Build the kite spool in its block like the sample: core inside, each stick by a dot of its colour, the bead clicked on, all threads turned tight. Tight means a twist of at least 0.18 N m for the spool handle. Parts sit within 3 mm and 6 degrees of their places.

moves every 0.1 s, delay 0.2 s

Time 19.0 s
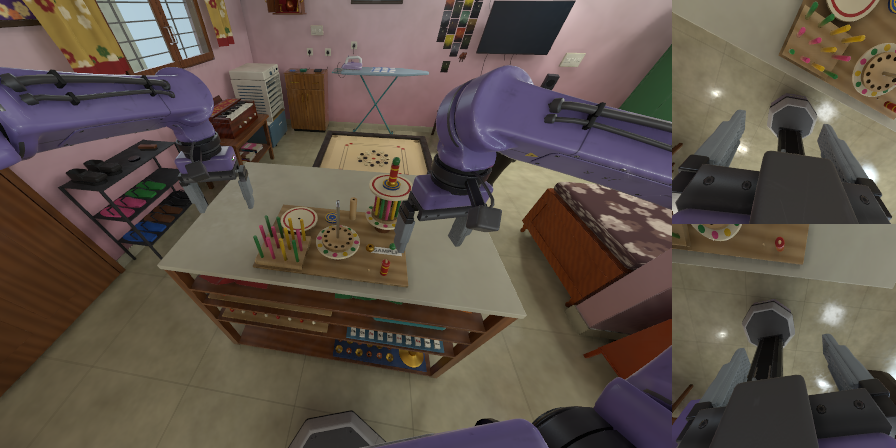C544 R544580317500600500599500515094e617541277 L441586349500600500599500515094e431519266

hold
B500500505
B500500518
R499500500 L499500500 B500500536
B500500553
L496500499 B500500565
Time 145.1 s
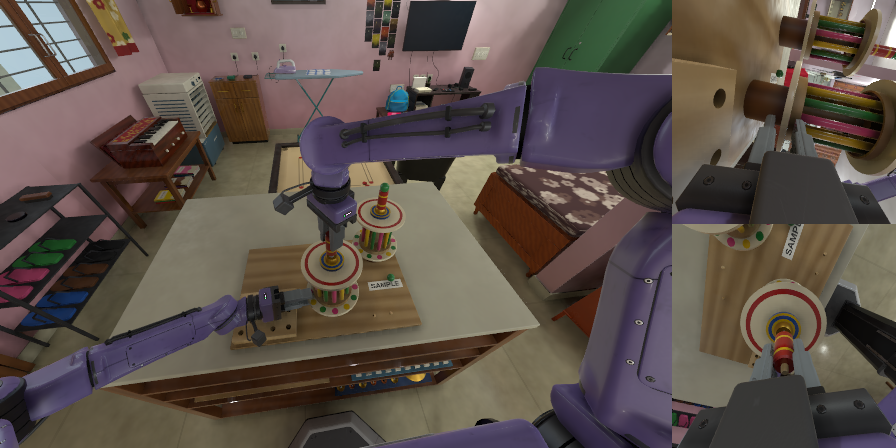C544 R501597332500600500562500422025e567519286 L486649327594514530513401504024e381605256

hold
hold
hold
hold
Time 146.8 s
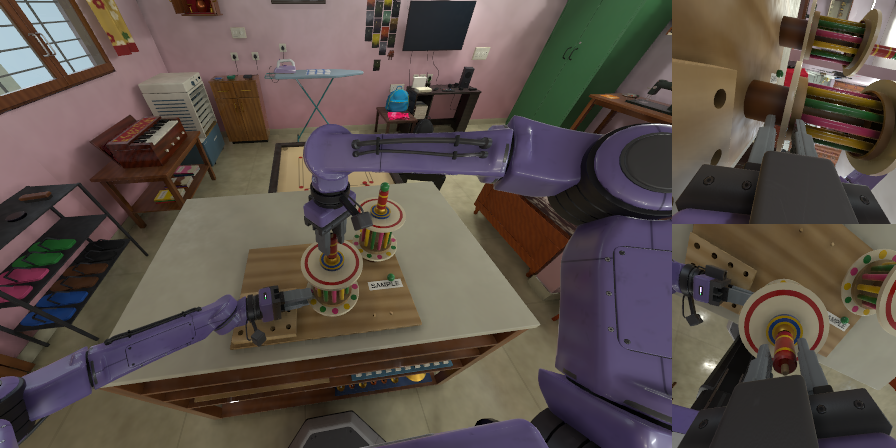C544 R501600332500600500560500580035e579538303 L486648327594514530513401504024e381605256

R500500500500435500500e504526513
R500500500500435500500
R500500499500435500500e501527512
R500500500500434500500
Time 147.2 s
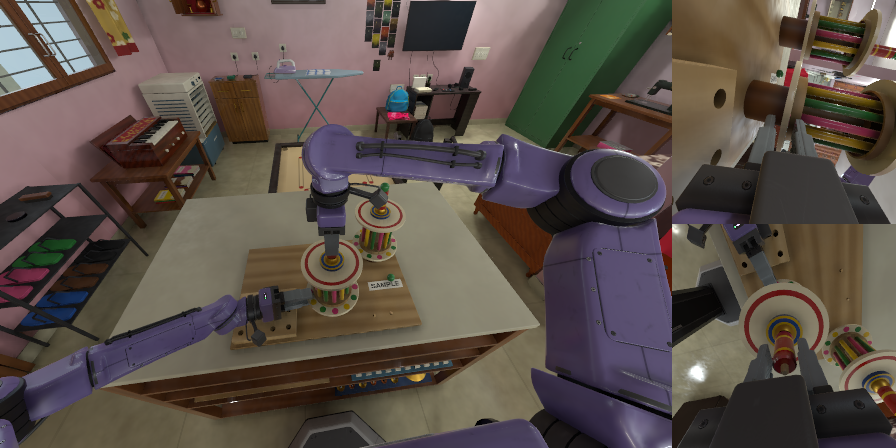C544 R501600332500600500485500599035e581547308 L486649327594514530513401504024e381605256

R500500500500434500500e499528510
R500500500500434500500
R500501500500435500500e496528509
R500500500500435500500
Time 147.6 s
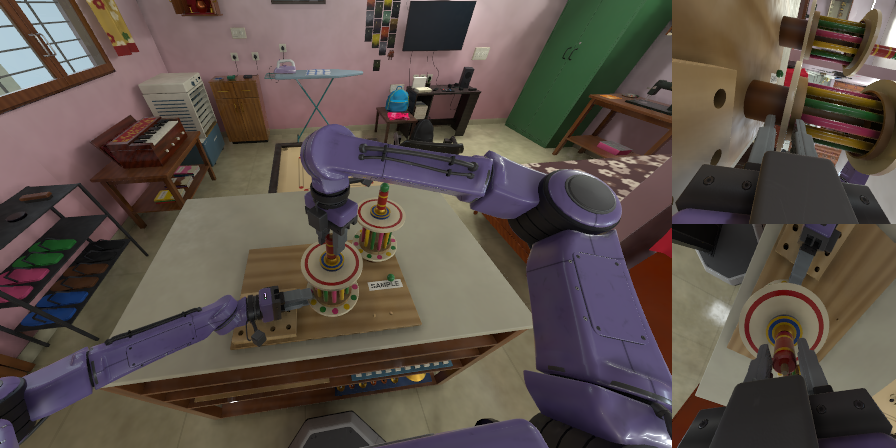C544 R501600332500600500418500558035e581556311 L486649327594514530513401504024e381605256

R500501500500435500500e496527507
R500500499500434500500
R500501499500438500500e494526505
R500500500500457500500
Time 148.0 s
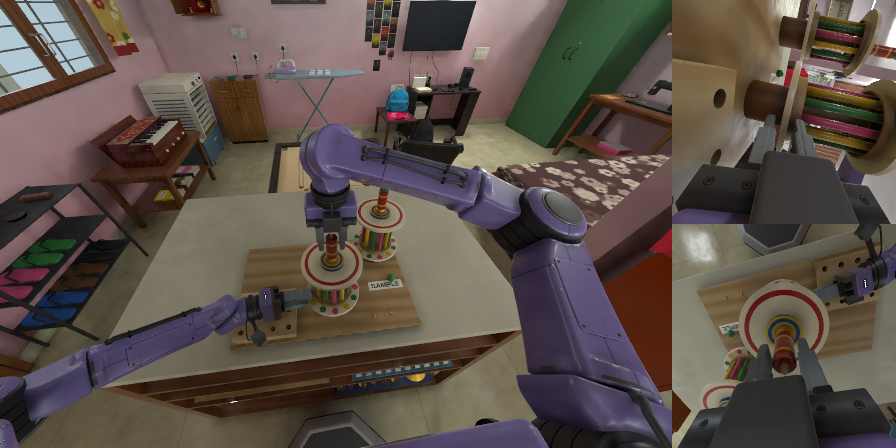C544 R501600332500600500402500482035e580565314 L486649327594514530513401504024e381605256

R500500500500478500500
hold
hold
hold
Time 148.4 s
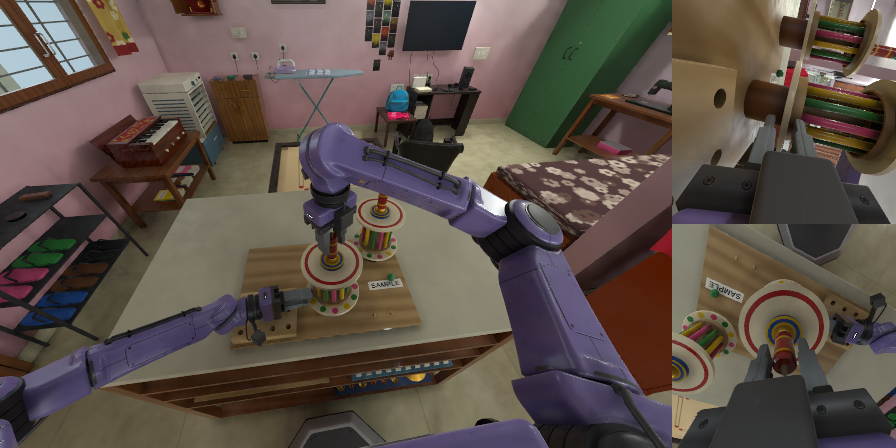C544 R501599332500600500428500431035e579572315 L486648327594514530513401504024e381605256

hold
R500500500500523500465 L500500500500500500484
R500500500500546500500e505483497
R500500500500563500500
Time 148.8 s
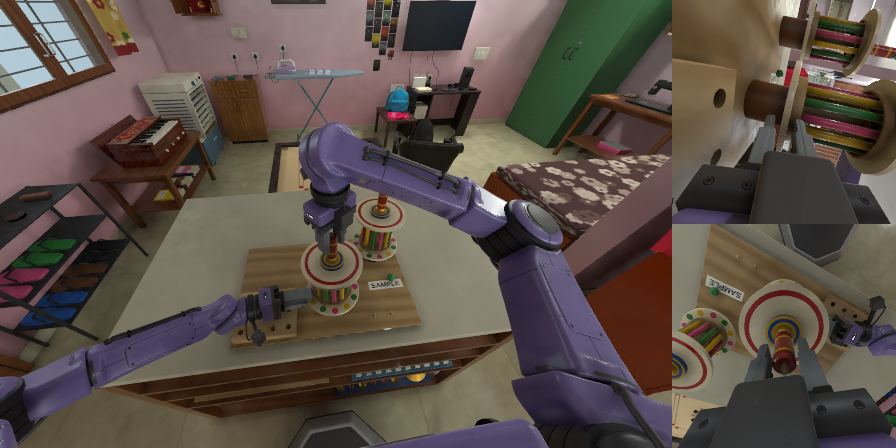C544 R501599332500600500428500430032e578572316 L486648327594514530513401504024e381605256

R500500500501566500500e506475494 L500500500500500500497
R500500500501566500500
R500500500500566500500e504473492
R500500500500567500500e502474492
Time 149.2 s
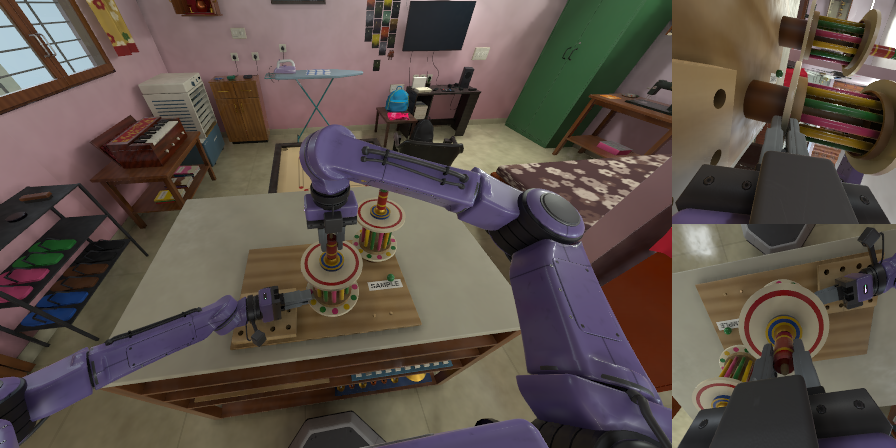C544 R501600332500600500400500495025e580565314 L486649327594513530513401504009e381605256

R500500500500567500500
R500500500500567500500e500475491
R500500500500566500500
R500500500500566500500e498475489
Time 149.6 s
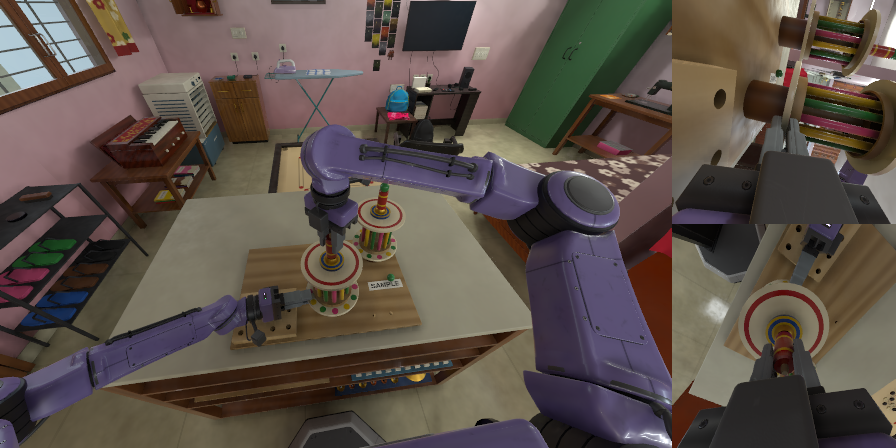C544 R501600332500600500428500569025e582556311 L486649327594513530513401504009e381605256

R500500499500566500500
R500500499500566500500e495475488
R500500500500566500500
R500500500500566500500e493476487
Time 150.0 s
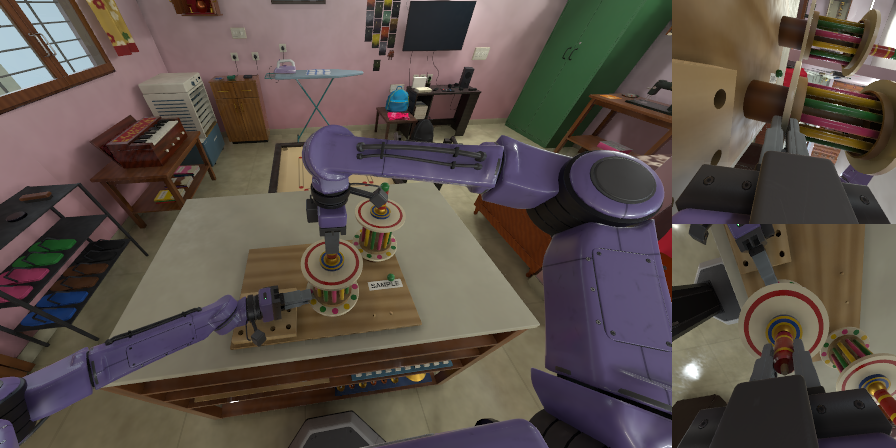C544 R501600332500600500500500600025e581546307 L486648327594513530513401504009e381605256

R500500500500567500500
R500500499500567500500e490476484
R500500500500567500500
R500500500500566500500e488477483
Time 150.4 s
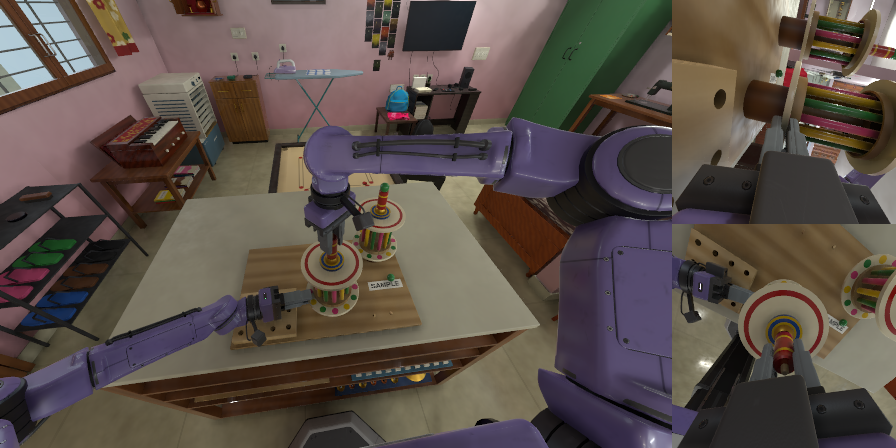C544 R501600332500600500573500569025e579537302 L486649327594513530513401504009e381605256

R500500500500566500500
R500500499500566500500e485478481
R500500499500566500500
R500500499500566500500e481480478
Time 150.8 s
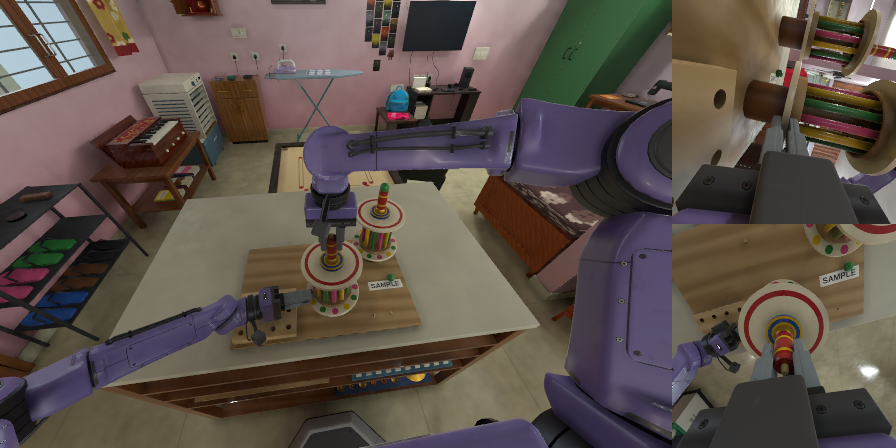C544 R501600332500600500600500494025e575529296 L486649327594513530513401504009e381605256

R500500500500566500500
R500500500500567500500e477482477
R500500500500563500500
R500500500500544500500
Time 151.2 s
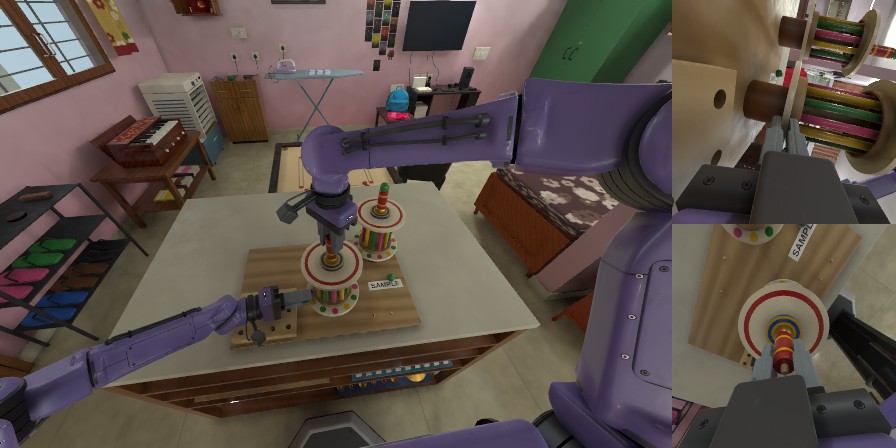C544 R501600332500600500565500424025e568521288 L486648327594513530513401504009e381605256

R500500500500522500500
hold
hold
hold
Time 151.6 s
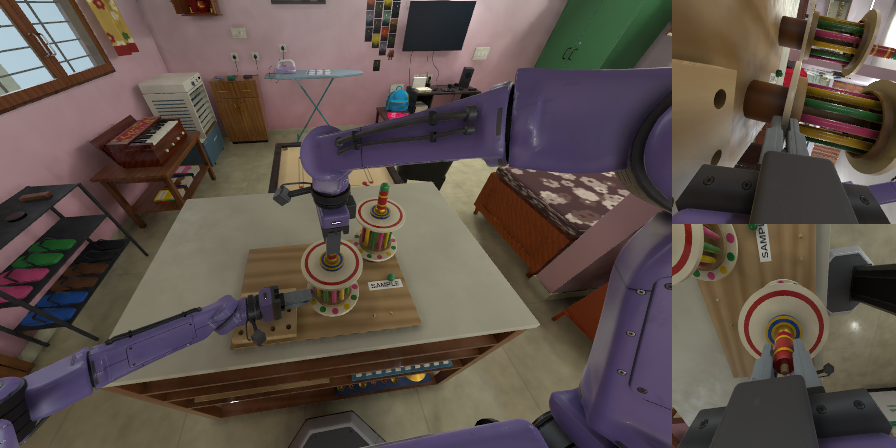C544 R501600332500600500521500402025e562517282 L486649327594513530513401504009e382605256

R500500499500478500510e510506510
R500500499500456500500
R500500500500438500500e524517524
R501500501500435500500
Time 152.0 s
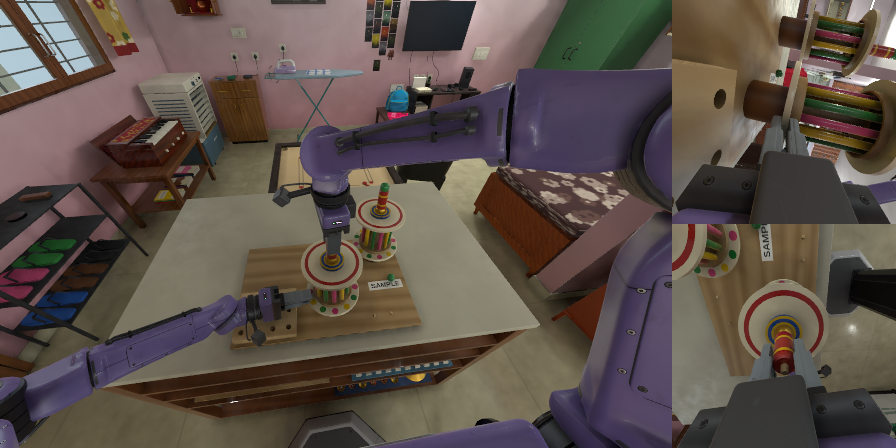C544 R501600332500600500533500406035e562517282 L486649327594513530513401504009e382605256

R500500501500435500500e522521524
R500500500500435500500
R500500500500435500500e518523523
R500500499500435500500
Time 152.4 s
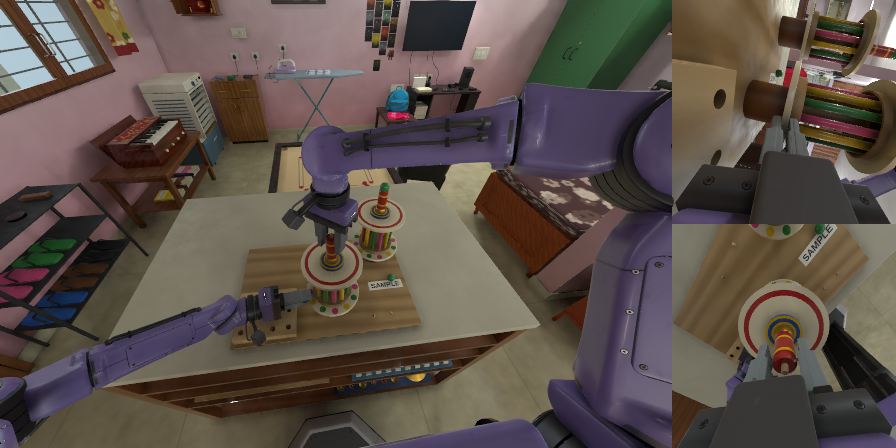C544 R501600332500600500590500456035e570523290 L486648327594513530513401504009e381605256

R500500500500436500500e515525520
R500500500500436500500
R500500500500435500500e511526518
R500500500500435500500
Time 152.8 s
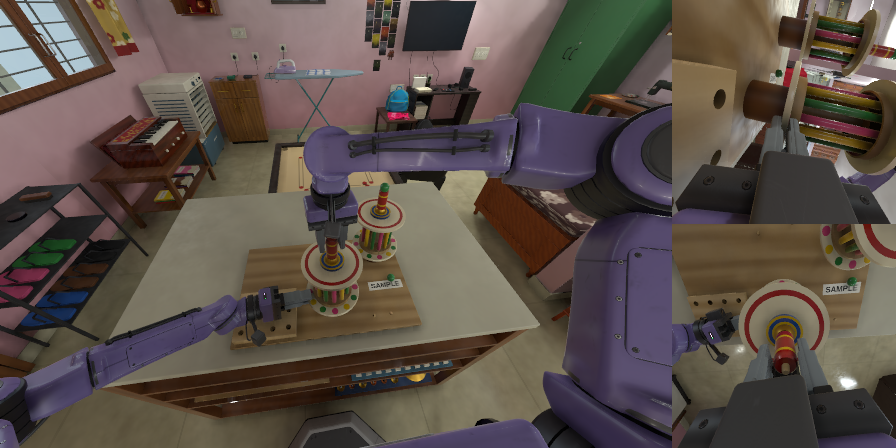C544 R501600332500600500594500534035e576531298 L486649327594513530513401504009e381605256

R500500500500435500500e508526517
R500500500500435499500
R500500500500435499500e506526514
R500501500500435500500
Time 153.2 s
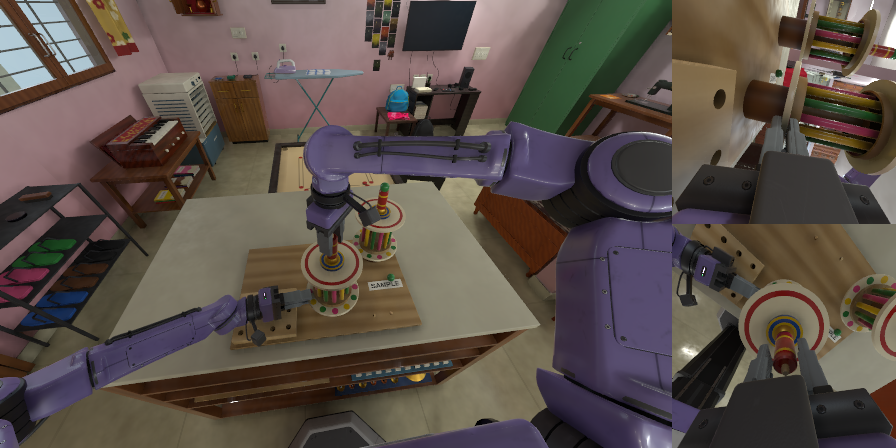C544 R501600332500600500542500591035e580540304 L486649327594513530513401504009e381605256

R500500500500436500500e504527512
R500500499500436500500
R500500499500435500500e501526511
R500500500500435500500
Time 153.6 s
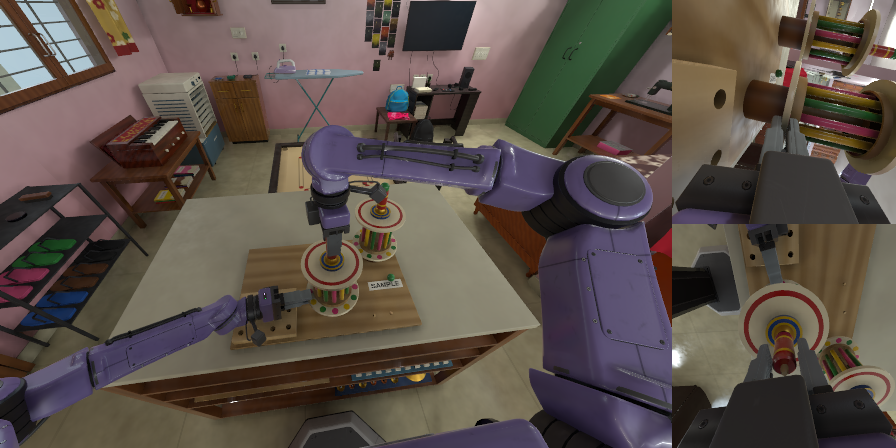C544 R501600332500600500465500594035e581548308 L486648327594513530512401504009e381605256

R500501500500435500500e499527510
R500501500500435500500
R500501500500435500500e497528508
R500500500500435500500
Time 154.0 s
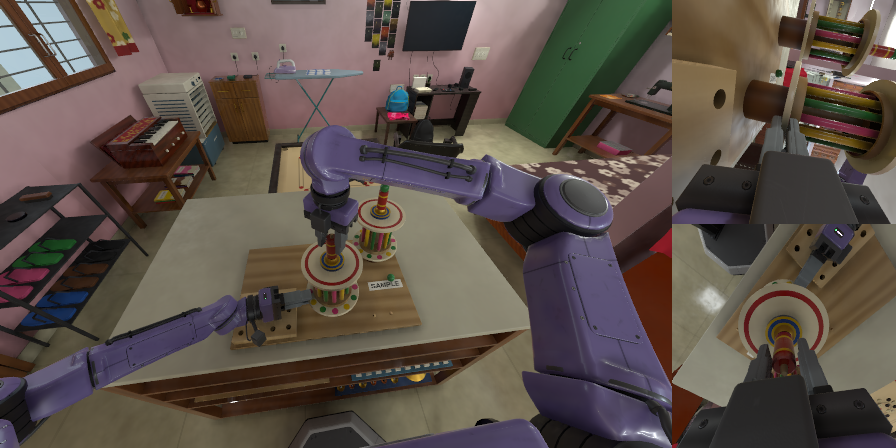C544 R501600332500600500409500541035e581557312 L486649327594513530513401504009e381606256

R500500500500436500500e494529507
R500500500500439500500
R500500500500457500500
hold
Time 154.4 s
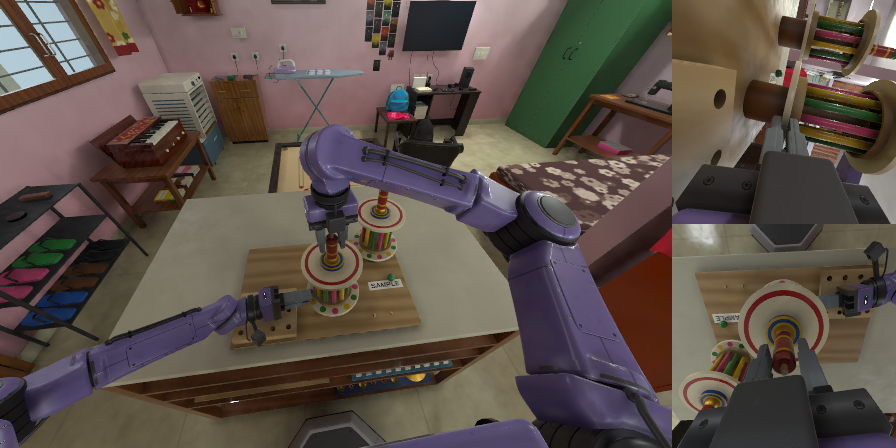C544 R501600332500600500407500464035e580566314 L486648327594513530513401504009e381605256

hold
hold
hold
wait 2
R501500499
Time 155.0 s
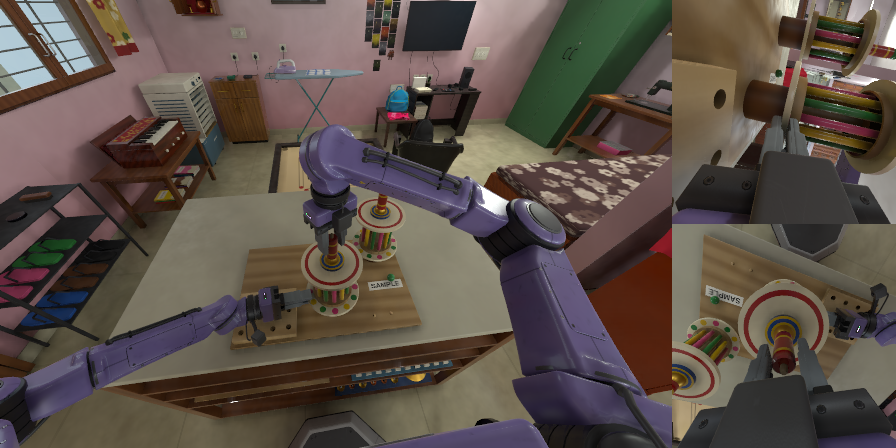C544 R501600332500600500420500439035e579571315 L486649327594513530513401504009e382605256

hold
hold
hold
R500500500500522500465
R500500500500545500500e503484497
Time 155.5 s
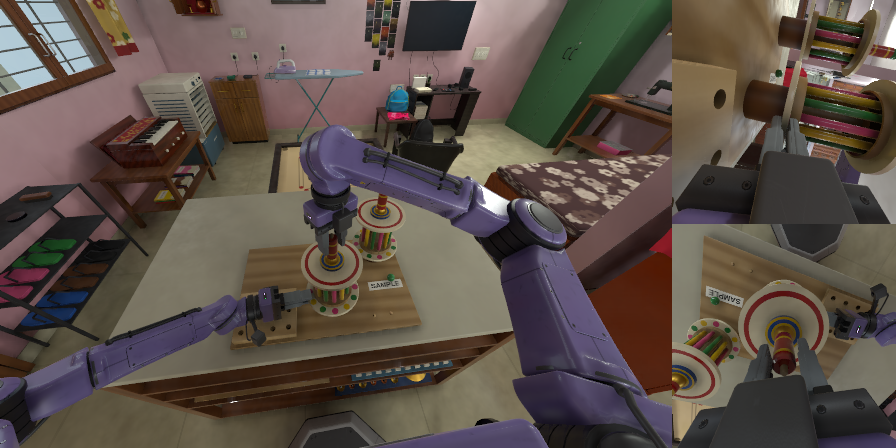C544 R501600332500600500420500440035e579571315 L486649327594513530513401504009e381605256

R500500500500562500500
R500500500500566500500
R500500500500566499500e503473493
R501500500500567499500
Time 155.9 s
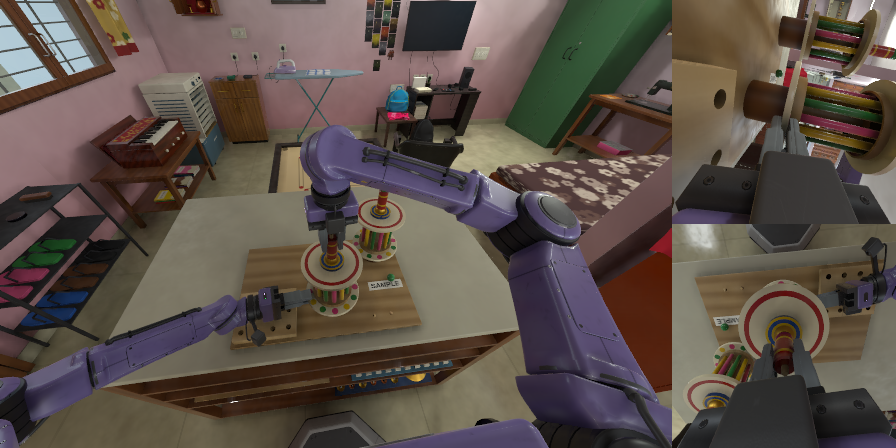C544 R501600332500600500401500487025e580567314 L486649327594513530513401504009e381605256

R501500500500567499500e502475492
R501500500500567500500
R501500500500566499500e499474490
R501500500500566499500
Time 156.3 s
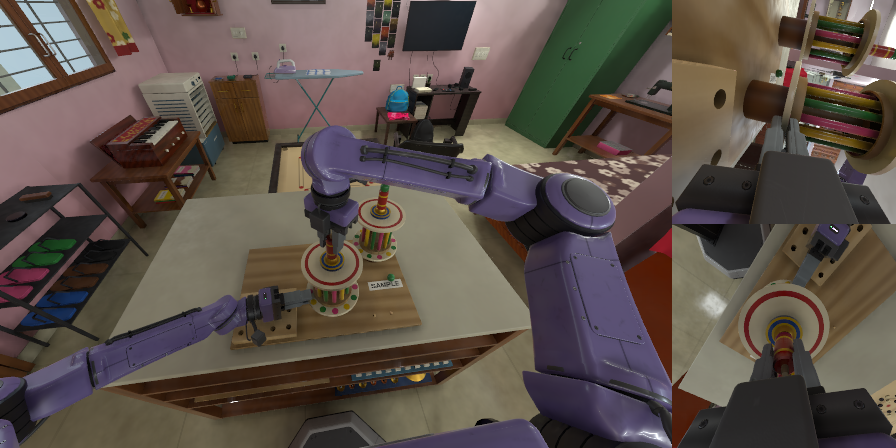C544 R501600332500600500423500563025e582557312 L486649327594513530513401504009e382606256

R500500500500566499500e496475489
R500500499500566499500
R501500499500566500500e495475488
R501500499500566500500
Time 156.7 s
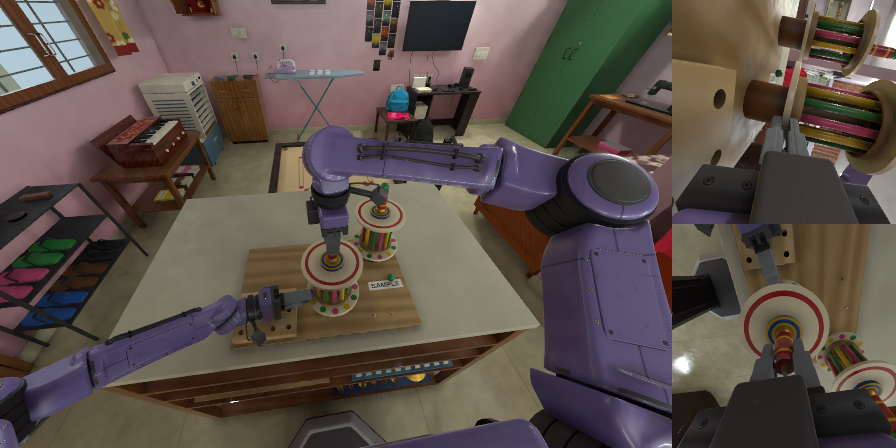C544 R501600332500600500492500600025e582547308 L486648327594513530513401504009e382605256

R501500499500567500500e493476486
R500500500500567500500
R500501500500567500500
R500501500499566500500e488475482
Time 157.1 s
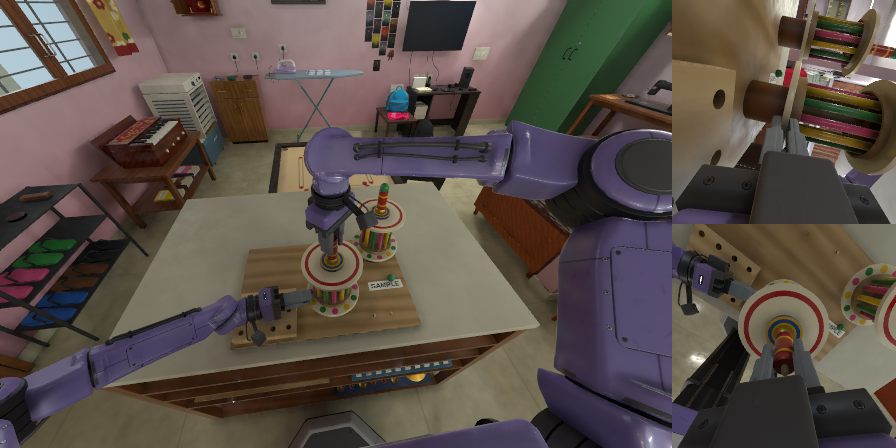C544 R501600332500600501567500574025e580538303 L486649327594513530513401503009e382605256

R500500499500566500500
R500500499500566500500e486478482
R500500499500566500500
R500500499500566500500e483480480
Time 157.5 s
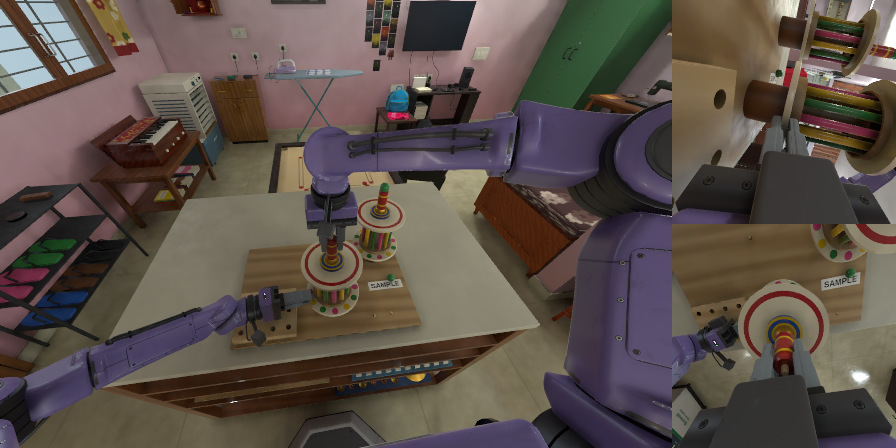C544 R501600332500600500600500503025e576530297 L486649327594513530513401504009e381605256

R500500499500566500500
R500500499500567500500
R500500499500567500500e476482476
R500500499500563500500
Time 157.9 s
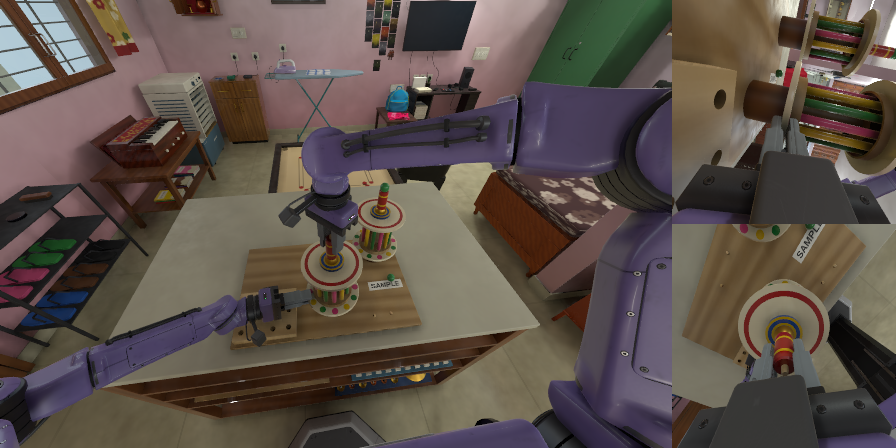C544 R501601332500600500571500430025e570522289 L486649327594513530513401504009e381605256

R500500500500543500500
R500500500500522500500
hold
hold
